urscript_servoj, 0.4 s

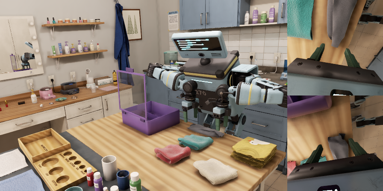R joints 135 2 -103 104 -78 75 10, 378 67 69, -1 0 -100, -100 2 1, 84. L joints 112 68 -81 137 89 -93 -23, 364 277 68, 1 0 -100, -100 2 -1, 65. Torso joints 363. Base. Camera 1442 921 619, -61 -75 -27, -76 64 -7
servoj([2.3575, 0.0283, -1.7969, 1.8117, -1.3568, 1.3019, 0.1690]) # right
rq_move(60) # right
servoj([1.9621, 1.1934, -1.4116, 2.3927, 1.5472, -1.6282, -0.3960]) # left
rq_move(105) # left
set_torso([0.363])
set_base([0.000, 0.000, 0.0000])

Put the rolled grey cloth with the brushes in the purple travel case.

servoj([2.3072, 0.0024, -1.8424, 1.7968, -1.4108, 1.2733, 0.1441]) # right
rq_move(67) # right
servoj([1.8900, 1.1878, -1.4495, 2.3909, 1.4525, -1.5784, -0.3438]) # left
rq_move(111) # left
set_base([0.000, 0.000, 0.0002])
